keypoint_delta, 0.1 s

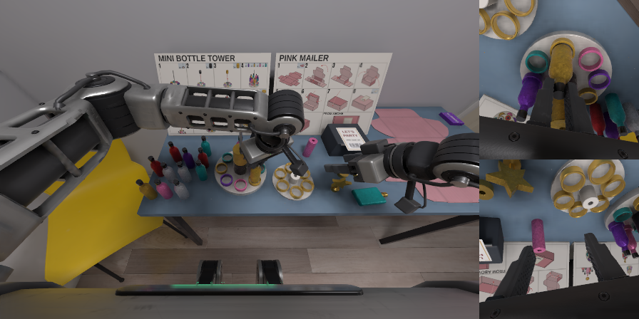R 267 345 251, -28 79 55, -89 0 -45, 61. L 50 368 269, -12 97 23, -89 0 -46, 15. Base. Head 0 53. Camera 489, 0 80 61, 100 0 0

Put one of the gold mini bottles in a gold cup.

L500508500505500502496500497 B500500500
